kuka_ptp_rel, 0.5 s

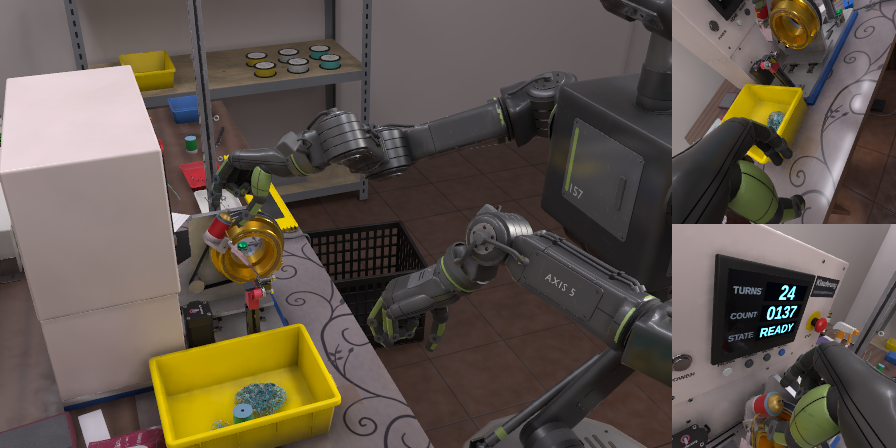R joints 70 20 -50 90 4 -106 92, 650 -187 240, 51 -1 -86, 50 -81 30, 23, tips 15 20 124, 15 74 126, 6 44 73, -10 40 65, -22 40 58. L joints 89 47 -86 119 68 -64 41, 459 91 141, -1 0 -100, -81 58 0, 42, tips 15 -19 125, 24 -76 126, 6 -76 126, -10 -40 66, -21 -39 60. Torso joints 315. Camera 826 804 811, -29 -81 -52, -94 34 0

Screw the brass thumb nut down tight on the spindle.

R: PTP_REL {A1 5.71, A2 2.75, A3 -1.35, A4 7.95, A5 6.18, A6 -9.19, A7 0.79}
R: GRIP(23.2)
R: SET_little({little_x 0.9, little_y -0.4, little_z 1.4})
L: PTP_REL {A1 0.10, A2 -0.01, A3 0.05, A4 0.01, A5 0.11, A6 -0.08, A7 -0.01}
